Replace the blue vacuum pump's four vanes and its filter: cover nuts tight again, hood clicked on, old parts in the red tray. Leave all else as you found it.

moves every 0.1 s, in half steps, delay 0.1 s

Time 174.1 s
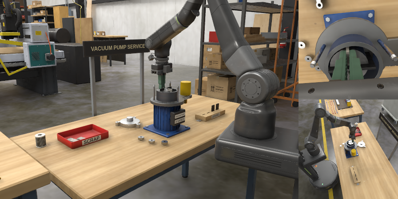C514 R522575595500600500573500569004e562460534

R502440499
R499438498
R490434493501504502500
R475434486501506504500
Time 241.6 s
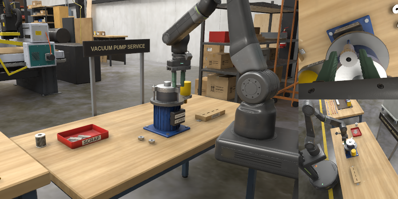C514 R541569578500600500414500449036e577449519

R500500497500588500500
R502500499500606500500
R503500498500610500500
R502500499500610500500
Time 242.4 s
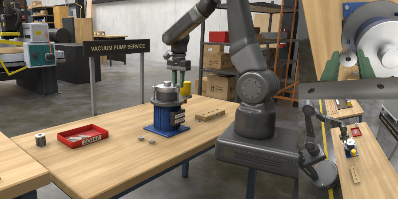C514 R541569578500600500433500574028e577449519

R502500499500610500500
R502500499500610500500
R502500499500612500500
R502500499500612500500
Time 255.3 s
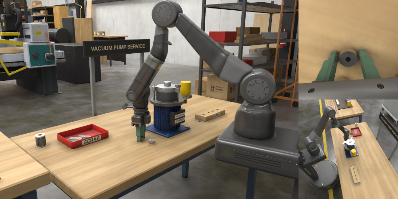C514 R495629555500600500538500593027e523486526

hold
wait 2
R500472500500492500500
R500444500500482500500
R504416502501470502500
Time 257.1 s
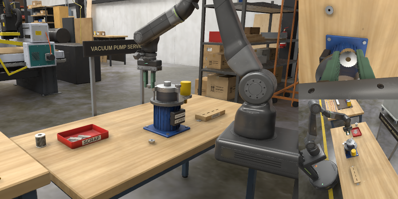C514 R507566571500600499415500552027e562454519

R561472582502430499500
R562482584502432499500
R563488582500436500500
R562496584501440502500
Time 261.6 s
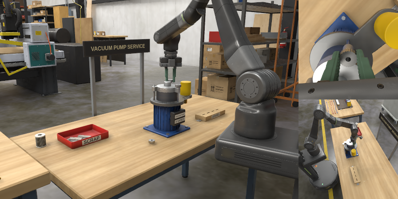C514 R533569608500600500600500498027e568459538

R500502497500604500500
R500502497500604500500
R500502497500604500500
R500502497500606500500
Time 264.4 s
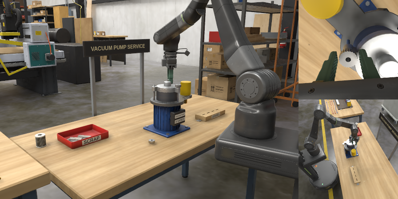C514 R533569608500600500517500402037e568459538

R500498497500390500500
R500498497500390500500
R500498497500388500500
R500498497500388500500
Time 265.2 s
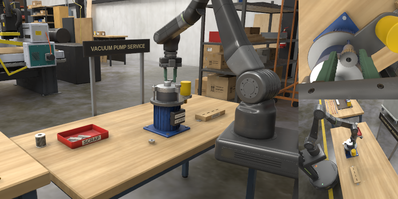C514 R533569608500600500597500526037e568459538

R500498497500388500500
R500498497500390500500
R502498499500390500500
R503498498500390500500
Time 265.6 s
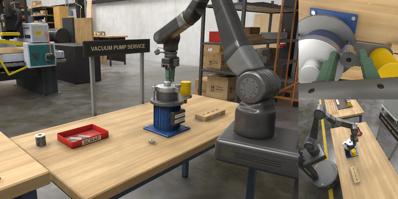C514 R533569608500600500546500589037e568459538

R502498496500388500500
R500498497500388500500
R500498497500390500500
R502498499500390500500
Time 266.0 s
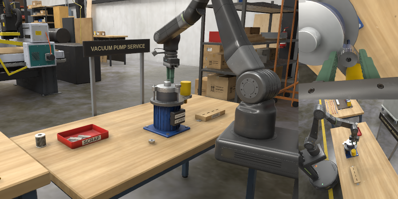C514 R533569608500600500465500594037e568459538

R502496499500388500500
R500496497500388500500
R500498497500390500500
R500498497501390502500
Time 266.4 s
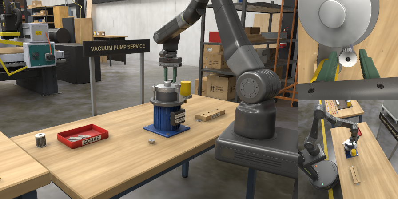C514 R533569608500600499407500537037e568459538

R500498497501390502500
R502498499500398500482
R502498499500436500500
R500500497500486500500
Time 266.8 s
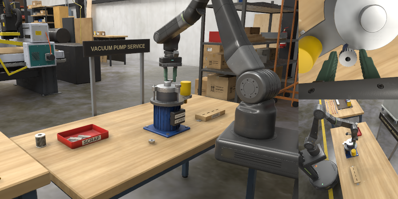C514 R533569608500600500407500463037e568459538

R500498497500546500500
R500498497500590500500
R500498497500608500500
R500498497500610500500
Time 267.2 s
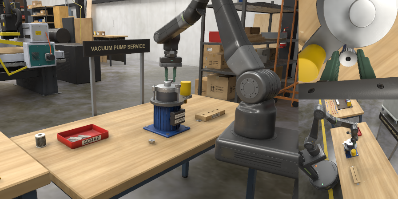C514 R533569608500600500400500503029e568459538

R500498497502610499500
R500498497502610499500
R500498497500610500500
R500498497500612500500
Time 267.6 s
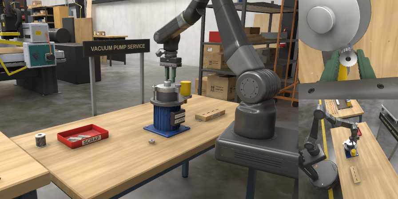C514 R534569608500600500434500575029e568459538

R500498497500612500500
R500498497500610500500
R500498497500610500500
R500498497500610500500
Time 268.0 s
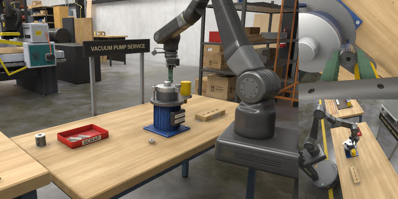C514 R534569608500600500511500599029e568459538

R500498497500610500500
R500498497500612500500
R500498497500612500500
R500498497500610500500
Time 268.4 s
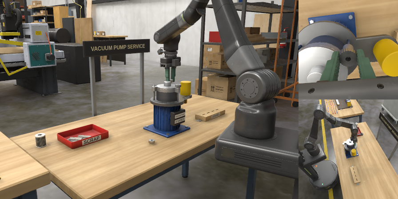C514 R533569608500600500581500558029e568459538

R500498497500610500500
R500498497500610500500
R500498497500610500500
R500498497500612500500
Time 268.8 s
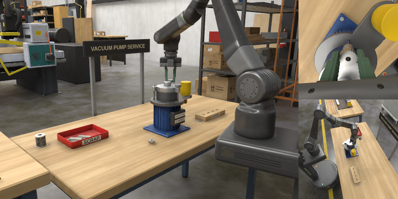C514 R533569608500600500598500480029e568459538

R500498497500612500500
R500498497500610500500
R500498497500610500500
R500498497500610500500
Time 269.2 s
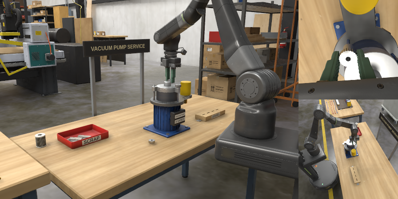C514 R533569608500600500552500414029e568459538

R500498497500610500500
R500498497500612500500
R500498497500612500500
R500498497500602500510
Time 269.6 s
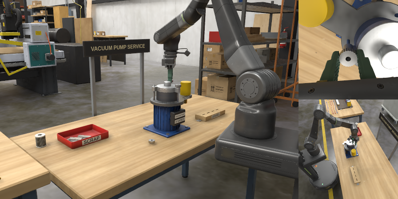C514 R533569608500600500472500404029e568459538

R500498497500564500508
R500498497500524500500
hold
hold
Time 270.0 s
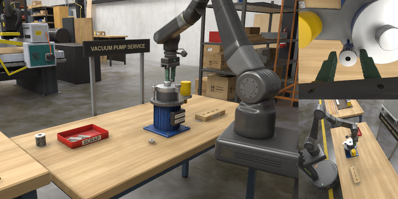C514 R533569608500600500437500422038e568459538

hold
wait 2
R500500497500454500500
R500500497500408500500
R500498497500390500500
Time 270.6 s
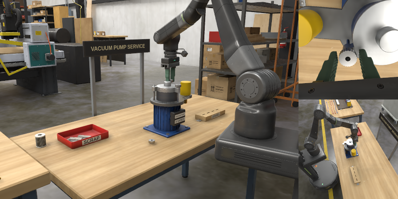C514 R533569608500600500448500415037e568459538

R502498499500390500500
R502498499500390500500
R502498499500388500500
R500498497500388500500
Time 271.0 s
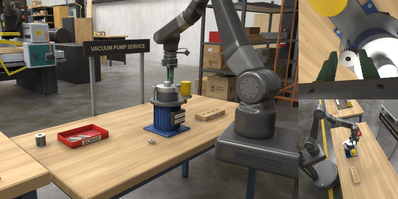C514 R533569608500600500527500404037e568459538

R500498497500390500500
R500498497500390500500
R500498497500388500500
R500498497500388500500
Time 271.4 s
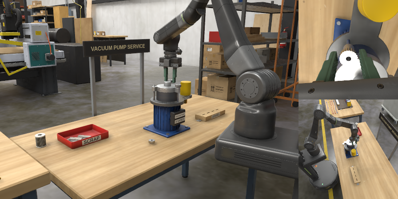C514 R533569608500600500589500455037e568459538

R502498499500390500500
R502498499500390500500
R500500497500390500500
R500500497500388500500
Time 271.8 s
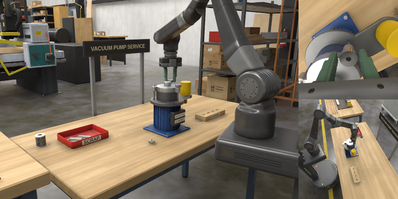C514 R533569608500600500593500536037e568459538

R502498496500388500500
R503498498500390500500
R502498499500390500500
R502498499500390500500
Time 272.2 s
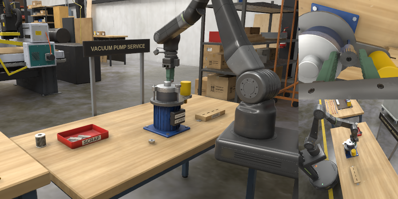C514 R533569607500600500536500593037e568459538

R500498497500388500500
R500498497500388500500
R500498497500390500500
R500498497500390500500
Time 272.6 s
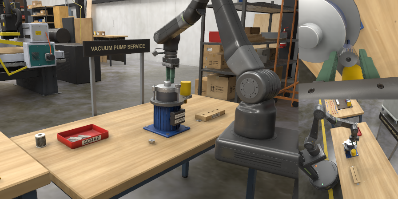C514 R533569608500600500455500590037e568459538

R502498499500388500500
R502498499501388502500
R500498497501390502500
R500498497500390500500
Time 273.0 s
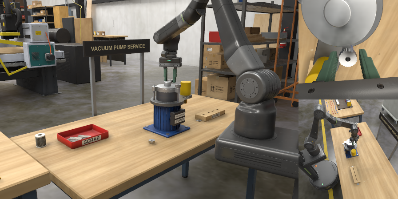C514 R533569608500600500404500527037e568459538

R500500497500398500482
R502500499500438500500
R502498499500486500500
R500498497500544500500
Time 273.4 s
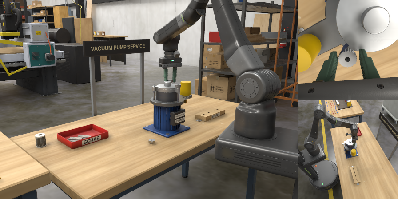C514 R533569608500600500408500461033e568459538

R500498497501588502500
R500498497501608502500
R500498497500612500500
R500498497500612500500
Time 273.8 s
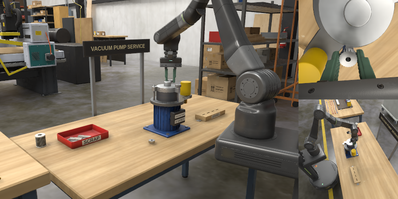C514 R533569608500600500401500513028e568459538

R500498497500610500500
R500498497500610500500
R500498497500612500500
R500498497500612500500
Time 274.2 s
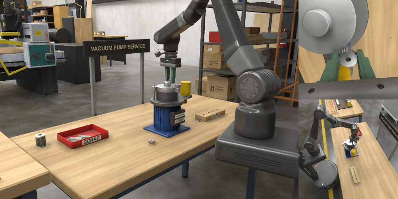C514 R533569608500600500442500582028e568459538

R500498497500610500500
R500498497500610500500
R500498497500610500500
R500498497500610500500
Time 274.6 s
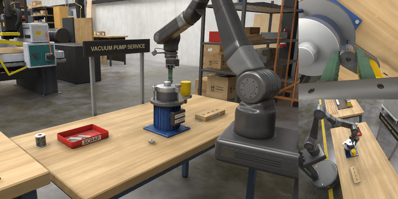C514 R533569608500600500522500598028e568459538

R500498497500610500500
R500498497500612500500
R500498497500612500500
R500498497500610500500
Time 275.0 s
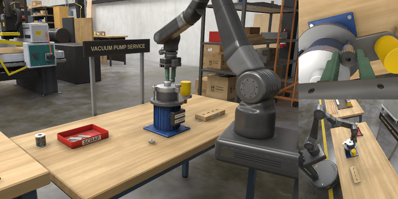C514 R533569608500600500586500550028e568459538

R500498497500610500500
R500498497500610500500
R500498497500610500500
R500498497500612500500
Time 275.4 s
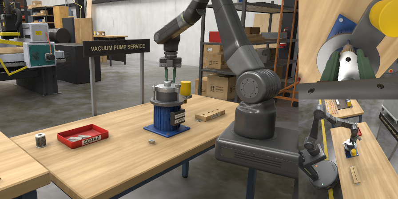C514 R533569608500600500596500471028e568459538

R500498497500612500500
R500498497500610500500
R500498497500610500500
R500498497500610500500
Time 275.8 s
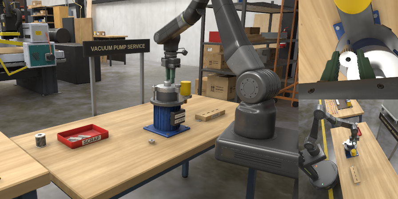C514 R533569608500600500543500410028e568459538

R500498497500610500500
R500498497500612500500
R500498497500604500510
R500498497500564500509
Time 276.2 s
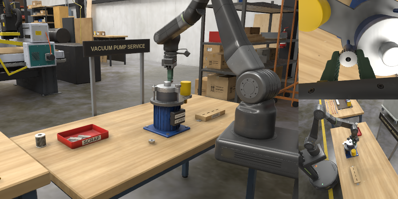C514 R533569608500600500462500407028e568459538

R500498497500524500500
R500498497
hold
hold
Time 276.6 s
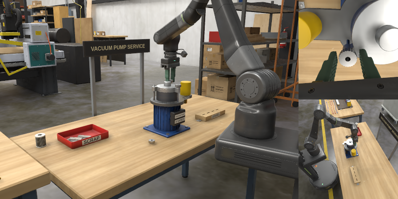C514 R533569608500600500437500422037e568459538

hold
hold
R500498497500454500500
R500498497500408500500
R502498499500390500500
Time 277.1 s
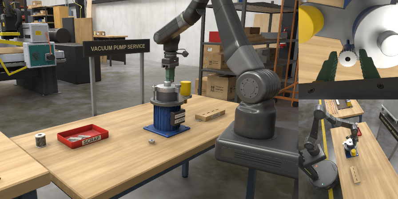C514 R533569607500600500457500410037e568459538

R502498499500388500500
R500498497500388500500
R500498497500390500500
R500498497500390500500
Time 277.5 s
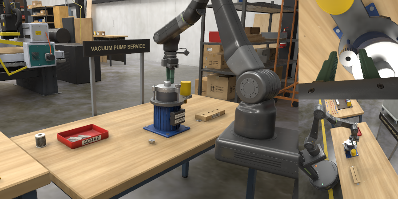C514 R533569607500600500538500407037e568459538

R502500499500388500500
R502500499500388500500
R500498497498390501500
R500498497498390501500
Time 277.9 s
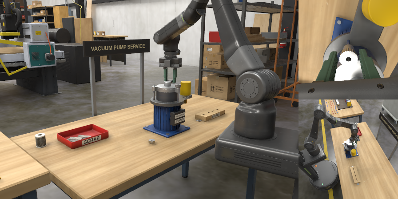C514 R533569608500600500594500465037e568459538

R502498499500390500500
R502498499500388500500
R500498497500388500500
R500498497500390500500
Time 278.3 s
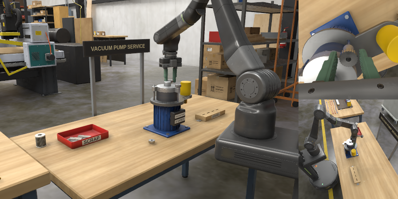C514 R533569608500600499589500546037e568459539

R500498497500390500500
R500498497500390500500
R500498497500388500500
R502498499501388502500
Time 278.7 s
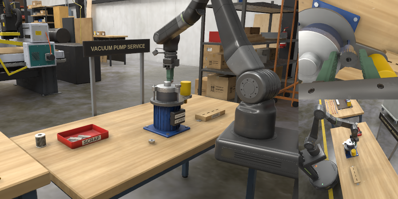C514 R533569608500600500526500596037e568459538

R502498499501390502500
R502498496500390500500
R500500497500388500500
R500500497500388500500
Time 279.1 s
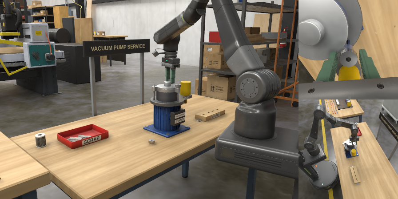C514 R533569607500600500446500584037e568459538

R502498499500390500500
R502498499500390500500
R502498499500390500500
R500498497500390500500
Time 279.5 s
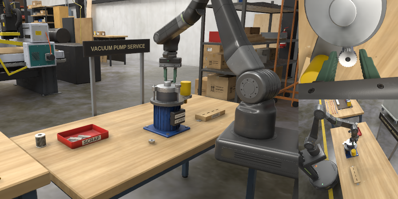C514 R533569608500600500402500518037e568459539

R500498497501396502482
R500498497501436502500
R502498499500488500500
R500498497500546500500
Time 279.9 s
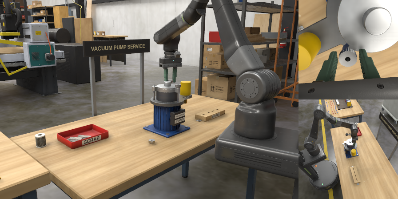C514 R533569608500600500408500460035e568459538

R500500497500588500500
R500500497500606500500
R500500497500612500500
R500500497500612500500
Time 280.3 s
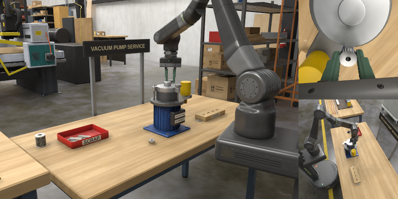C514 R533569608500600500403500523027e568459538

R500500497500610500500
R500500497500610500500
R500500497500610500500
R500500497500610500500
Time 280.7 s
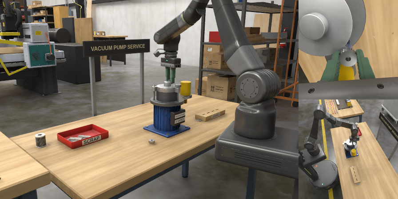C514 R534569608500600500451500587027e568459538

R500500497500612500500
R500500497500612500500
R500500497500610500500
R500500497500610500500
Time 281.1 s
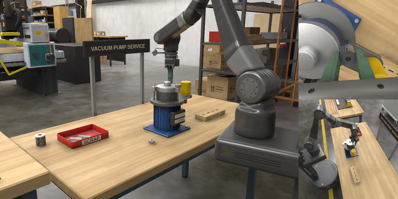C514 R534569608500600500531500595027e568459538

R500500497500610500500
R500500497500610500500
R500500497500612500500
R500500497500612500500
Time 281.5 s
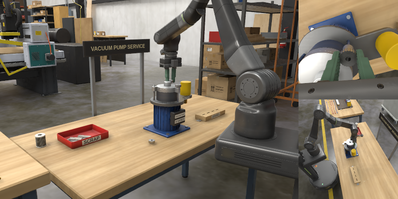C514 R533569608500600500591500542027e568459538

R500500497500610500500
R500500497500610500500
R500500497500610500500
R500500497500610500500
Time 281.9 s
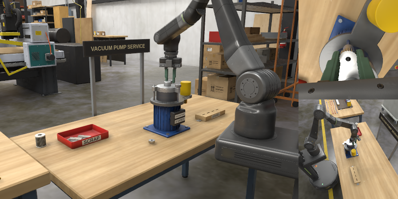C514 R533569608500600500592500461027e568459538

R500500497500612500500
R500500497500612500500
R500500497500610500500
R500500497500610500500
